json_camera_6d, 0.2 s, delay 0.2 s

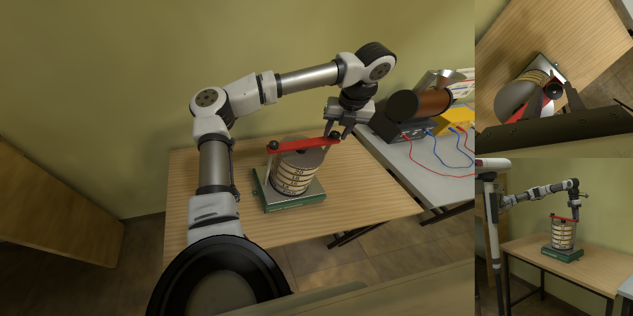R 316 -78 552, 11 57 81, 94 20 -27, 41. Base. Camera 676, 0 -64 -77
{"arm": {"position": [0.316, -0.078, 0.552], "rotation": [0.319, -0.796, 0.515, 0.941, 0.201, -0.272], "gripper": 0.041}, "base": [0.000, 0.000, 0.000]}

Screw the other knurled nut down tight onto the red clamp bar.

{"arm": {"position": [0.317, -0.077, 0.552], "rotation": [-0.531, -0.655, 0.538, 0.845, -0.455, 0.280], "gripper": 0.041}, "base": [0.000, 0.000, 0.000]}
